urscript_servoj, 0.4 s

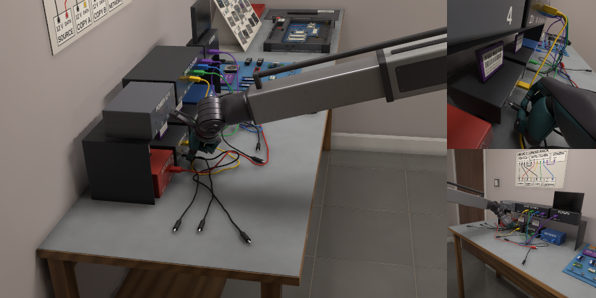R joints -15 75 278 -42 -62 120, 872 109 21, 41 12 -91, 18 -98 -5, 0, tips 16 39 105, 19 58 103, 7 32 70, -8 28 63, -17 31 56. Torso joints 697. Base. Camera 180 1363 777, 38 -80 -46, -91 -41 -4
servoj([-0.2652, 1.3111, 0.278, -0.7376, -1.0812, 2.0930])
rq_move(255)
set_thumb([0.016, 0.039, 0.105])
set_index([0.019, 0.058, 0.103])
set_middle([0.007, 0.032, 0.070])
set_ring([-0.008, 0.028, 0.063])
set_little([-0.017, 0.031, 0.056])
set_torso([0.697])
set_base([0.000, 0.000, 0.0000])

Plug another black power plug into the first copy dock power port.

servoj([-0.2655, 1.3123, 0.279, -0.7366, -1.0820, 2.0915])
set_thumb([0.019, 0.051, 0.097])
set_index([0.021, 0.048, 0.098])
set_middle([0.007, 0.032, 0.069])
set_ring([-0.008, 0.028, 0.062])
set_little([-0.016, 0.031, 0.057])
set_base([0.000, 0.000, 0.0001])
